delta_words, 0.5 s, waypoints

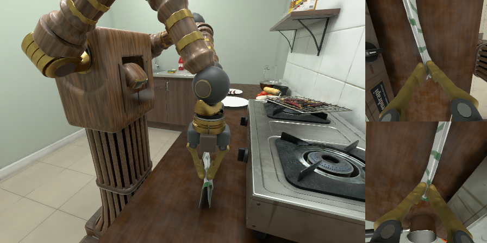R 54 276 335, 0 100 0, 99 0 -15, 2. L 78 275 493, -2 98 -17, -99 0 16, 2. Camera 369, -1 39 92, 100 1 0

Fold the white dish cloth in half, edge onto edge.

R right 13 up 14 near 2 close 2 L right 13 up 14 near 2 tipaway 0 close 2
